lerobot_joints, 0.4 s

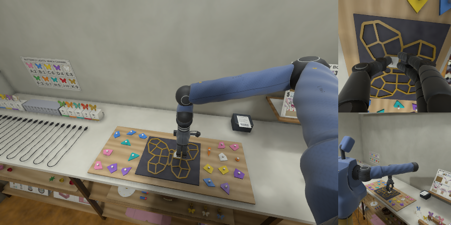R joints 91 48 -109 118 -74 -8 4, 636 -258 75, 0 0 -100, -90 44 0, 13, tips 0 -19 177, 15 17 178, -15 17 178. Torso joints 776. Head -17 38. Camera 140 -31 784, 75 -23 -62, -29 -96 0
{"j1.pos": 91.1, "j2.pos": 48.1, "j3.pos": -108.5, "j4.pos": 117.7, "j5.pos": -74.2, "j6.pos": -7.8, "j7.pos": 4.3, "grip.pos": 9, "thumb_x.pos": 0.0, "thumb_y.pos": -18.7, "thumb_z.pos": 176.7, "index_x.pos": 15.2, "index_y.pos": 16.8, "index_z.pos": 178.2, "middle_x.pos": -15.2, "middle_y.pos": 16.9, "middle_z.pos": 178.2, "t1.pos": 776.3, "pan.pos": -17.0, "tilt.pos": 38.3}

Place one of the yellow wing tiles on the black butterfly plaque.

{"j1.pos": 90.6, "j2.pos": 57.2, "j3.pos": -108.9, "j4.pos": 124.8, "j5.pos": -74.6, "j6.pos": -10.5, "j7.pos": 5.8, "grip.pos": 9, "thumb_x.pos": 0.0, "thumb_y.pos": -18.8, "thumb_z.pos": 176.7, "index_x.pos": 15.2, "index_y.pos": 16.5, "index_z.pos": 178.6, "middle_x.pos": -15.2, "middle_y.pos": 17.0, "middle_z.pos": 178.1, "t1.pos": 776.3, "pan.pos": -17.0, "tilt.pos": 38.3}
